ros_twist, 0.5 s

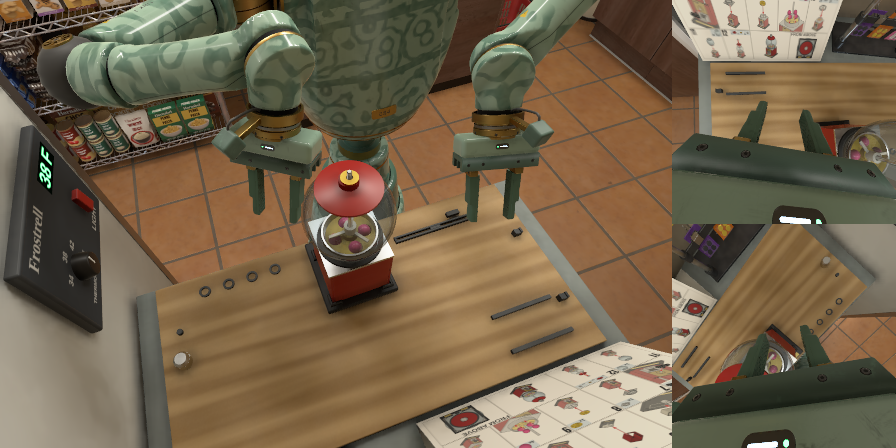R 433 -301 317, 29 -22 -93, -61 -79 0, 45. L 518 10 260, 55 -16 -82, -27 -96 0, 46. Base. Camera 787 -321 792, -53 16 -84, 34 94 -4

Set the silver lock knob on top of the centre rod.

right_twist: {linear: {x: 0.043, y: -0.189, z: -0.184}, angular: {x: 0.00, y: -0.01, z: -1.11}}
right_gripper: {position: 0.046}
left_twist: {linear: {x: 0.000, y: 0.000, z: 0.000}, angular: {x: 0.00, y: 0.00, z: 0.00}}
left_gripper: {position: 0.046}
cmd_vel: {linear: {x: 0.000, y: 0.000}, angular: {z: 0.000}}
